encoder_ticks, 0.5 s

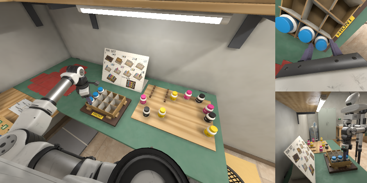R joints -95 90 88 88 91 92 62, 595 443 99, 0 1 -100, -82 -58 0, 54. Torso joints 629. Base. Head 14 46. Camera 248 19 622, 68 17 -72, 24 -97 0
965,3070,3048,3049,3080,3095,2754,54,629,0,0,2048,2205,2569

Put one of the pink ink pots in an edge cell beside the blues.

973,3095,3028,3054,3053,3122,2735,54,629,0,0,2048,2205,2569
